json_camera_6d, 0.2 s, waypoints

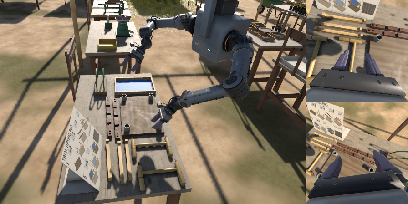R -174 -251 1535, -62 78 7, -65 -56 51, 94. L 8 135 1348, -67 64 38, -13 -60 79, 50. Base. Camera 1079, 6 -81 -58
{"right": {"position": [-0.174, -0.251, 1.535], "rotation": [-0.436, -0.272, -0.858, -0.652, -0.561, 0.510], "gripper": 0.094}, "left": {"position": [0.008, 0.135, 1.348], "rotation": [-0.730, -0.484, -0.482, -0.126, -0.598, 0.791], "gripper": 0.050}, "base": [0.000, 0.000, 0.000]}

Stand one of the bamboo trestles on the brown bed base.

{"right": {"position": [-0.193, -0.260, 1.505], "rotation": [-0.457, -0.444, -0.771, -0.538, -0.552, 0.637], "gripper": 0.094}, "left": {"position": [0.007, 0.140, 1.345], "rotation": [-0.706, -0.507, -0.494, -0.143, -0.581, 0.801], "gripper": 0.050}, "base": [0.000, 0.000, 0.000]}
